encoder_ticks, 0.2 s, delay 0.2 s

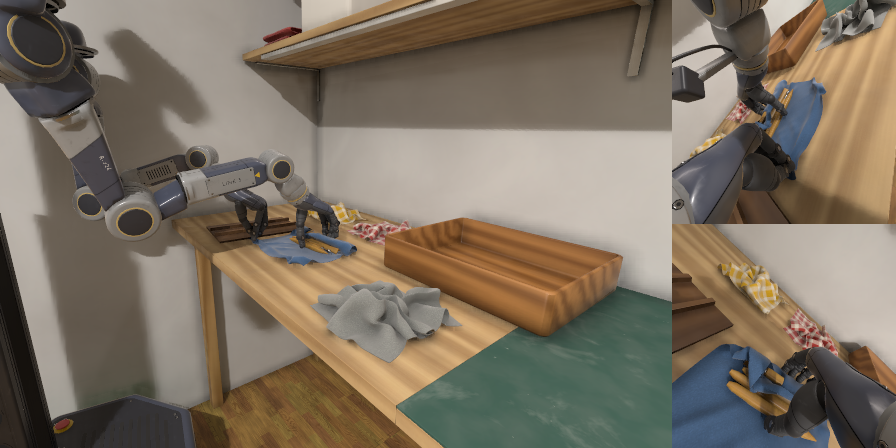R joints -37 31 35 75 -8 -62 -14, 592 -61 779, 4 1 -100, 96 27 5, 66, tips 15 7 125, 21 87 126, 4 88 126, -12 86 122, -27 86 110. L joints -8 7 -18 102 3 -68 -1, 451 17 785, 5 -2 -100, -88 47 -5, 0, tips 13 -48 122, 22 -48 125, 3 -46 125, -13 -47 122, -28 -49 109. Torso joints 554. Base. Camera 226 -893 1070, 44 86 -27, 89 -46 1
1627,2396,2441,2902,1955,1346,1889,66,15,7,125,21,87,126,4,88,126,-12,86,122,-27,86,110,1958,2123,1842,3207,2081,1276,2034,0,13,-48,122,22,-48,125,3,-46,125,-13,-47,122,-28,-49,109,554,0,0,2048

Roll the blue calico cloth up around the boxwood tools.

1608,2347,2445,2947,1988,1394,1892,49,15,13,125,21,84,126,4,85,126,-12,83,122,-27,86,110,1958,2123,1842,3207,2081,1276,2034,0,18,-70,111,19,-33,118,5,-39,121,-13,-48,122,-28,-49,109,554,0,0,2048
